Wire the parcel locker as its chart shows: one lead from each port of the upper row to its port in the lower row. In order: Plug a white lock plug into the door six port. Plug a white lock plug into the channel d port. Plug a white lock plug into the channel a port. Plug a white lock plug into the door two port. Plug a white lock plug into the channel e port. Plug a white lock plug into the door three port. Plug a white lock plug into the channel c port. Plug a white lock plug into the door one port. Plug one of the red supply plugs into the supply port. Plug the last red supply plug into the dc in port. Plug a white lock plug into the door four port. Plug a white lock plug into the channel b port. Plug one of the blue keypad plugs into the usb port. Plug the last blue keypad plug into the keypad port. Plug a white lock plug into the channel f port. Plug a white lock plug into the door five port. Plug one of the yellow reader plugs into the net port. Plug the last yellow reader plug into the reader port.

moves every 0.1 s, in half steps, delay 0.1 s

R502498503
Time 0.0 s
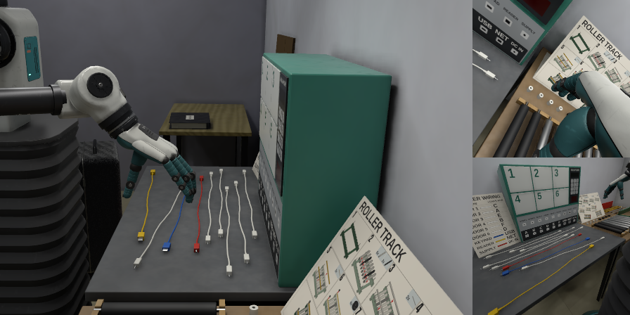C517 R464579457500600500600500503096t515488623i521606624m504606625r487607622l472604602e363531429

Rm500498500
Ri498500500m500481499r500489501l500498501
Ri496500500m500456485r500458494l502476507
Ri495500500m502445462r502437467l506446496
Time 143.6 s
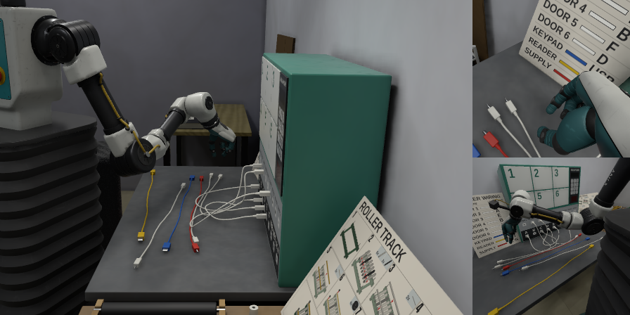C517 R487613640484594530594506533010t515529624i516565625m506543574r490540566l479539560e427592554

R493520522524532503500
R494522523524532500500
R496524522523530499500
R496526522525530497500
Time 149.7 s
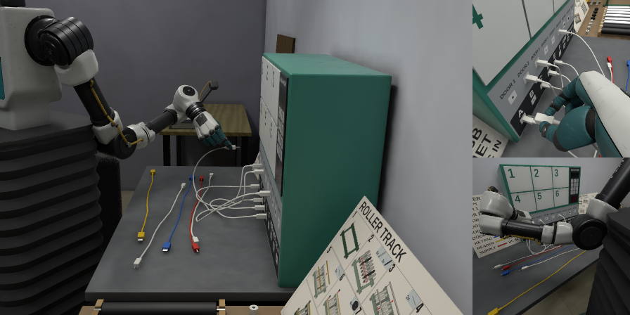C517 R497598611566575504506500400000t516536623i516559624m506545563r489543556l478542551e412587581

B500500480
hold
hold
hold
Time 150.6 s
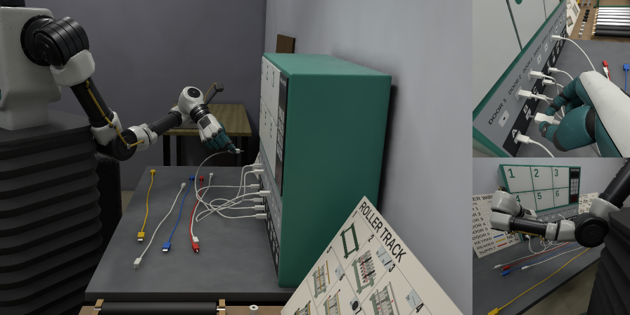C517 R501600607566575502503500400000t516536623i516559624m506545563r489543556l478542551e416586579

R548530503
R527516501
R507502500
R494496499503498501500
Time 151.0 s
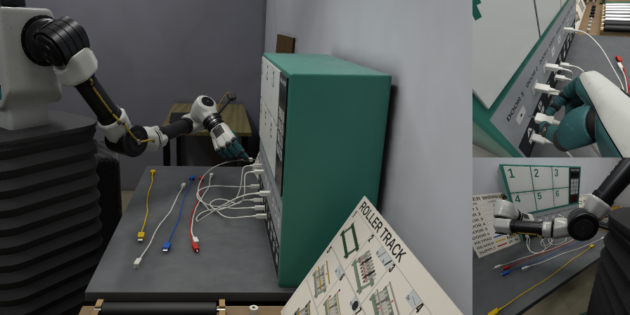C517 R510606607566575501503499400000t516536623i516559624m506545563r489543556l478542551e421584579

R494496499
R497496499
hold
R501496502t501513496i502487495
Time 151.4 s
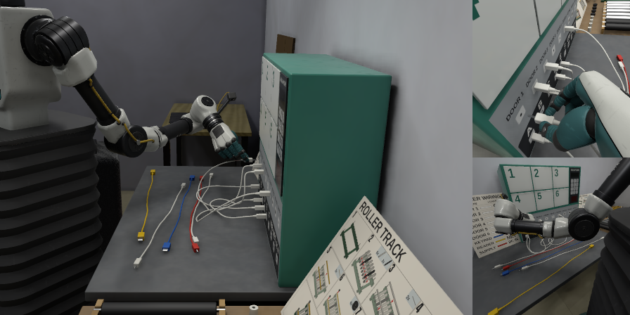C517 R510606607566576503503501400000t516536623i516559624m506545563r489543556l478542551e421584578

R504498502t501511497i502488496
R507498503501502502500t501510497i502489496
R507498500
R507496500t501510497i502490497
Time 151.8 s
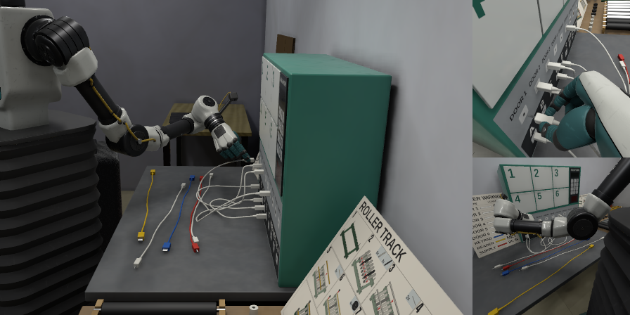C517 R511606608565576502503501400001t516536624i516559624m506545563r489543556l478542551e422583579

R507496500
R510494500t501509497i501491497
R507496500
R506496501502502499500
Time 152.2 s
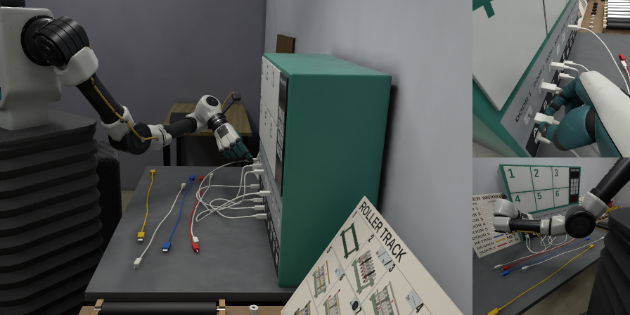C517 R513606608565576502502501400001t516536624i516559625m506545562r489543556l478542551e424582580

hold
hold
hold
R504496499503502501500t502512496i502487495m500500501
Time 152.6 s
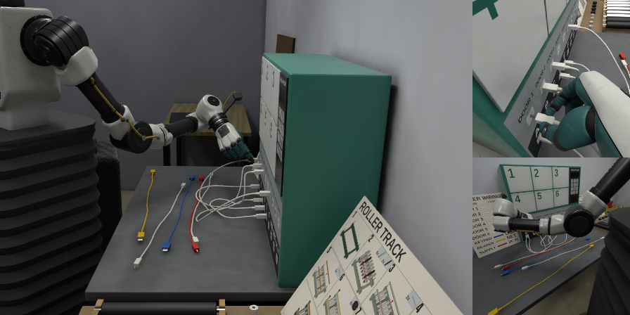C517 R514606608565576502501502400001t515536624i516559625m506545562r489543556l478542551e424582580

R508496502506506501500t503522491i504478490r500500501
R509496503507508500500t505530486i506470485
R508498504507508500500i506470484r500501500
R509496503507508500500
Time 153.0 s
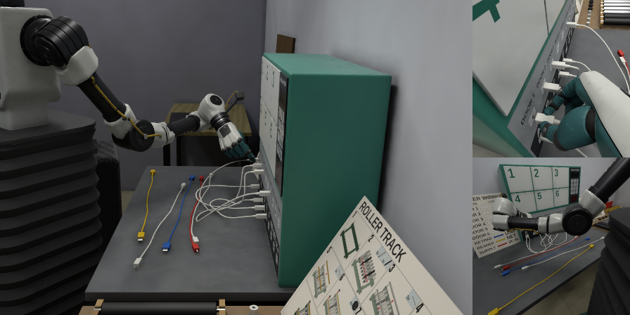C517 R515606608565576502497505400000t515537623i517558624m506545563r490543557l478542551e426580581

R509496503507508500500i506470484m500500499
R512496504507506500500t506529486r500500499
R514498503506506498500
R517498503
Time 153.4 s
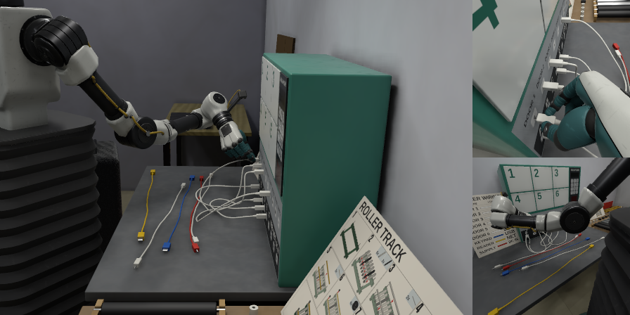C517 R515606608564577502492510401000t513538623i516559624m506545563r490543556l478542551e428579582

R518498505
R519498504
R517498503t510528486
hold
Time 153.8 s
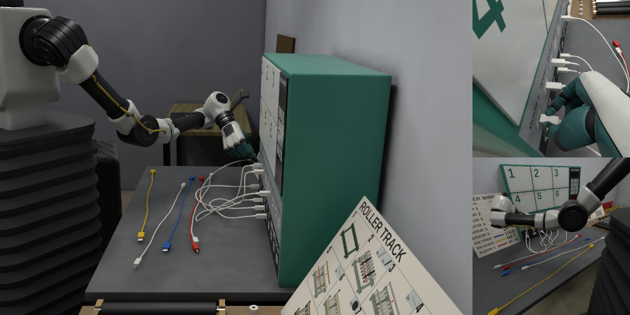C517 R518606608565576502490511401000t512538623i516559624m507545562r490543556l478542551e430578582

hold
R505498504
hold
R505498504500498500500t510526488i506472486
R502498503494492499500t510522491i505476489
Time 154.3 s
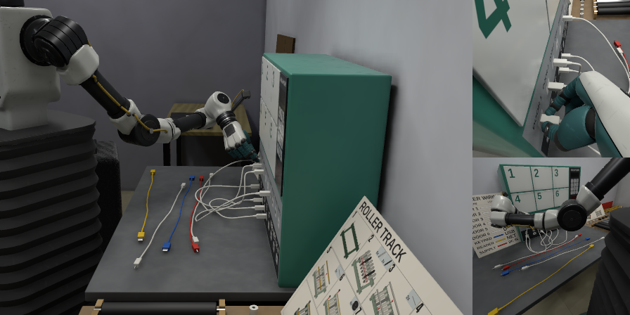C517 R518606608565576502490511401000t512538623i516559624m507545562r490543556l478542551e430578582

R500498500490486500500t509519493i504478491
R499498498487484499500t509518494i504480492
R497498499487484499500t508517494i503482493
R494498499492488498500t507516494
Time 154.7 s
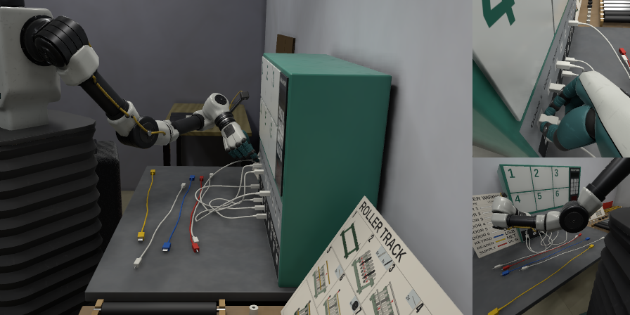C517 R517606608564577502499503400000t516537624i518559625m506545562r490543556l478542551e427580581

R493496500t505515494i501483493
Ri503484494
Rt504515495
Rt504514495
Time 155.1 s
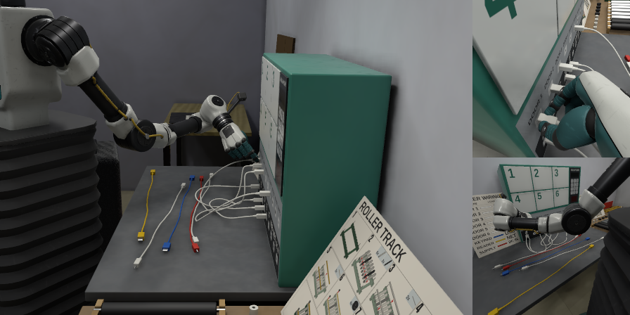C517 R517606608564576503503501400000t517536624i517559625m506545562r490543556l478542551e426581580

R494496499
Rt503511497i501488496
Rt501504499i500496499
Rt500499500i500501500
Rt500497500i500503500
Rt500496500i500504500
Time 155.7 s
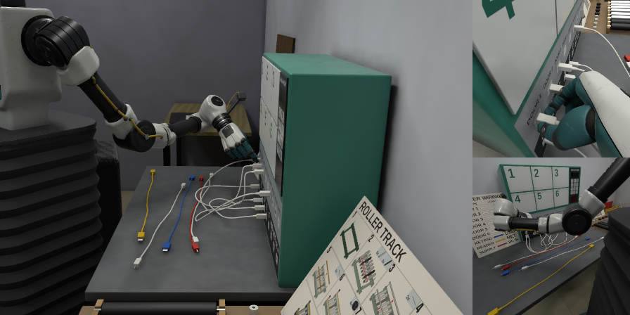C517 R517606608564576503503501400004t517534624i517561625m506545562r490543556l478542551e426581580

hold
Rt499497500m500499503r500499502l500499501
Rt499497500i499501500m500499507r500500504l501498505
R494494499i499501500m500499509r500499504l500499503
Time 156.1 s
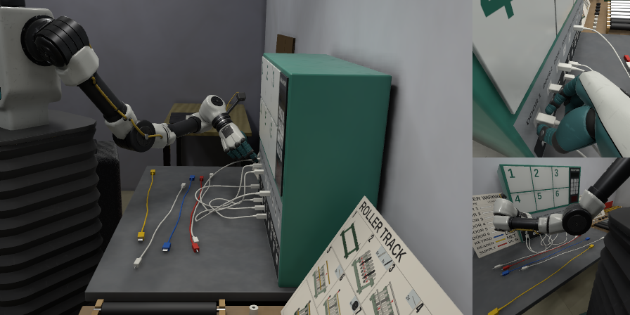C517 R517606608564577503503501400009t517530624i517564625m506544565r490542558l478541553e426581580

R477480499498494504500t499498500i499501500l501498503
R456470499497486509500t499499500i499501500m500500505r500497504l501498503
R450472498495478513500r500498504
R454484497491472518500r500499505l500500502
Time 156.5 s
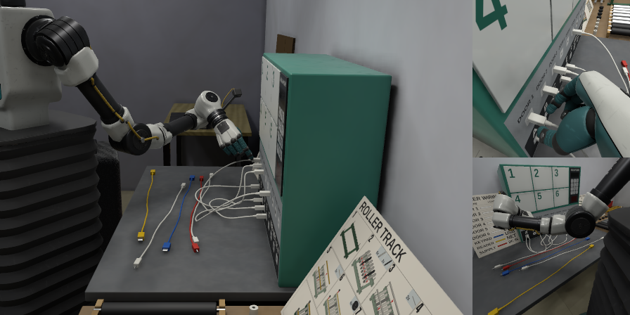C517 R510602608559580507512499401011t516529624i515565625m507543573r490540563l479538557e421584578

R462492497489470520500r500500502l500500501
R466496499488470521500r500500502l500500501
R467496501488472521500l500500501
R466498497488470521500
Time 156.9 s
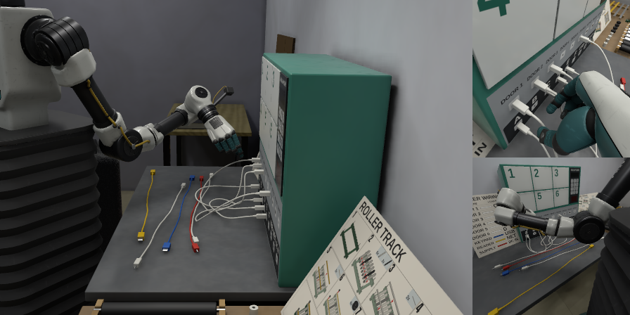C517 R502602608545589511534495406011t516529624i515565625m507543573r490540566l478538559e416587575

R467498491486470519500m500500501l500501501
R470498484485470517500
R472496480485470517500
R474498477484470516500l501500500
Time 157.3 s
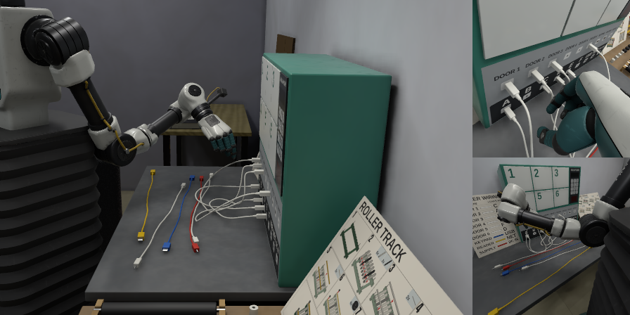C517 R495602605530595510554492416011t516529624i515565625m507543574r490540566l478539560e413590572

R478498472484470516500
R479498466483470514500
R478498462483470514500
R479498459480470514500
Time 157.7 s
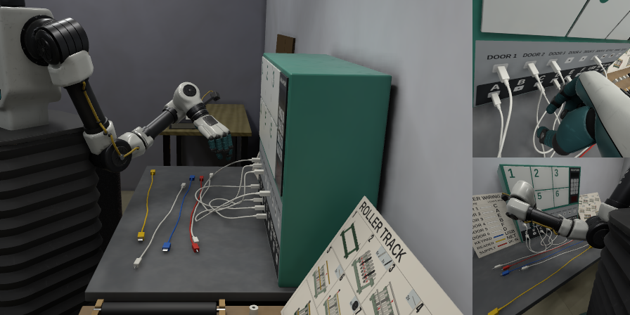C517 R491603598518598504572489432011t516529624i515565625m507543574r490540566l479539559e411593565

R479498456480470514500
R483500454481470511500
R482500449481468511500
R483500446480468509500
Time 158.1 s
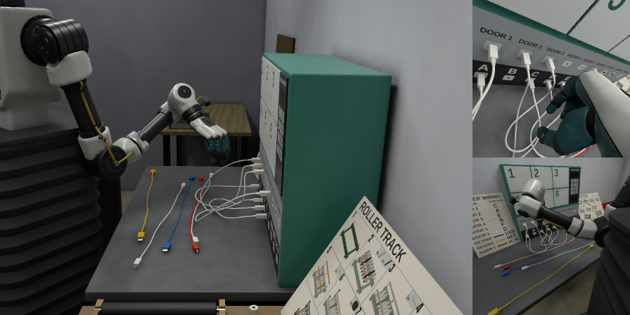C517 R487603587509599492587488451011t516529624i515565625m507543574r490540566l479539559e409595555

R484500445480470509500
R485502443478470508500
R484504441476470507500
R482506439477470506500
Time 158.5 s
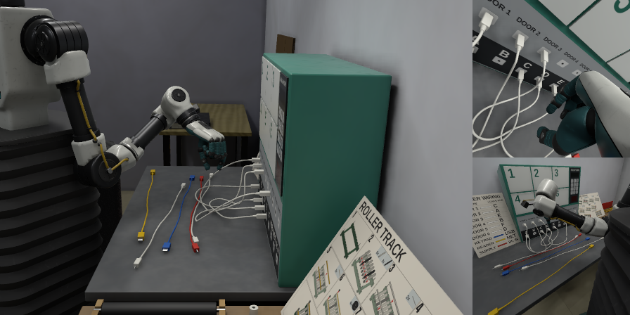C517 R484604575507597479596488474011t516529624i515565625m507543574r490540566l479539559e408597540

R483510436477470506500
R482512435476472504500
R481516430476472504500
R482522428476472504500
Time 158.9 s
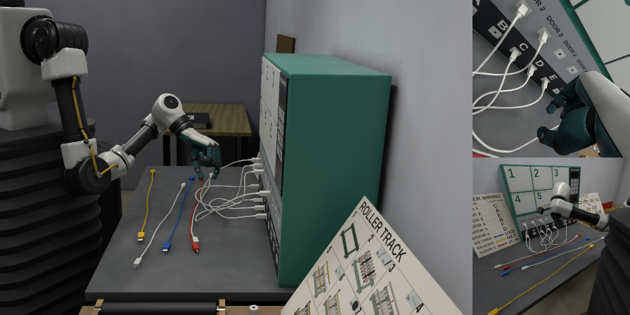C517 R481607560509593464599489496011t516529624i515565625m507543574r490540566l479539559e406594519

R482530418473472504500
R481536413472474505500
R482542410473476504500
R485548411475478505500
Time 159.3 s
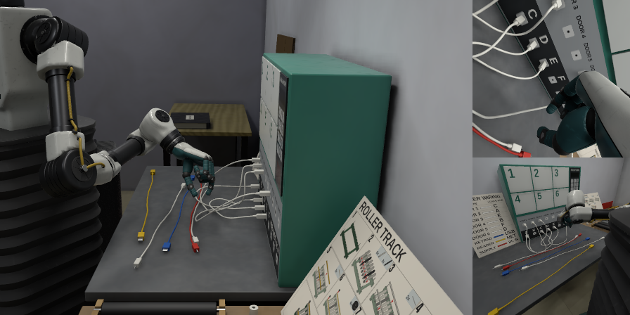C517 R477614541515585450598493517011t516529624i515565625m507543574r490540566l479539559e406580492

R485552415475480505500
R485558423476480504500
R490560446484486501500
R493558468490492500500
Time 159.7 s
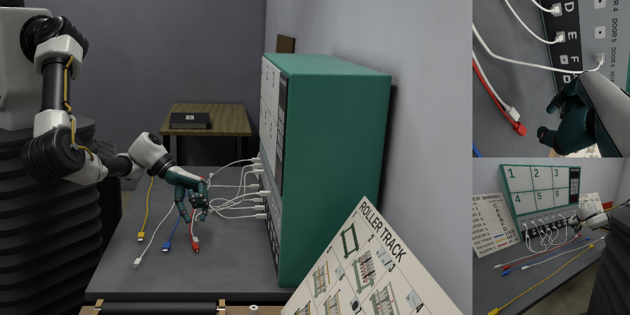C517 R475626525520577439595500531011t516529624i515565625m507543574r490540566l479539559e405567479

R496536491
hold
hold
R499498503
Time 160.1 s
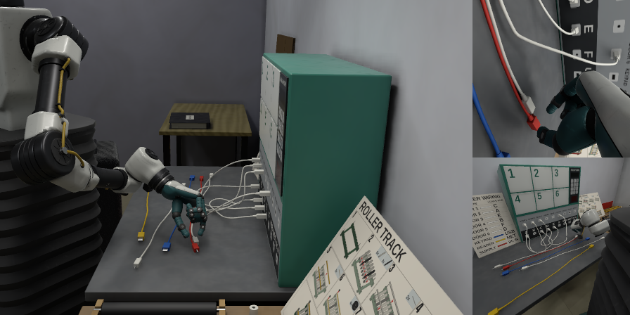C517 R475631523521576438595500532011t516529624i515565625m507543574r490540566l479539559e401570480

R500500500
R502512489
R507524478
R506530481
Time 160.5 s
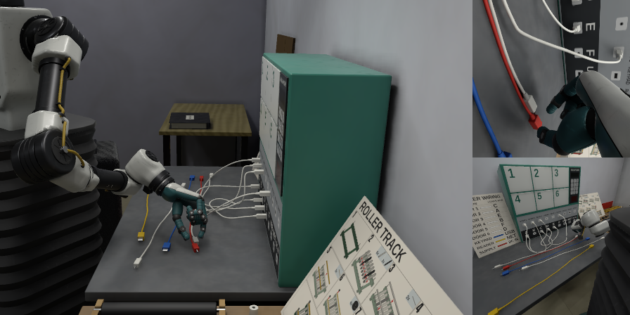C517 R475634520521576438595500532011t516529624i515565625m507543574r490540566l479539559e402568479

R503528493
R499516503
R499504503
hold
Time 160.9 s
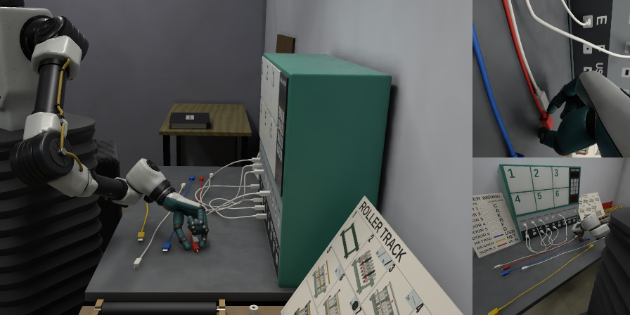C517 R476638519521576438595500532011t515528624i515565625m507543574r490540566l479539559e400570481

hold
Rt500504500i500496500
hold
Rt501504500i501496500
R498500501t501504500i501494500
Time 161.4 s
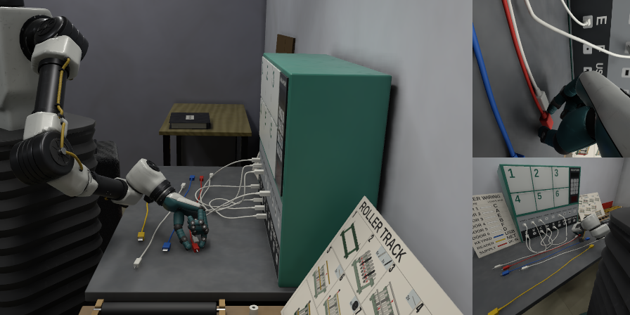C517 R476638519521576438595500532007t514531624i515564626m507543574r490540566l479539559e400570480

Rt501504500
Ri501493500
Rt500504500i501492499
Rt500502499i501494498
